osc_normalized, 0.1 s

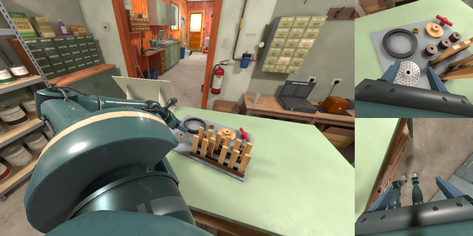R 380 -171 1079, 0 0 -100, 0 -100 0, 110. L 338 548 951, 70 -5 -72, -7 -100 1, 68. Base. Head 63 35. Camera 70 78 1389, 37 72 -58, 89 -46 0

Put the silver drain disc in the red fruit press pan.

[0.000, 0.000, 0.000, 0.000, 0.000, 0.000, -1.00, -0.001, 0.000, -0.007, 0.000, 0.000, 0.000, 0.14, 0.000, 0.000, 0.000, 0.000, 0.000]
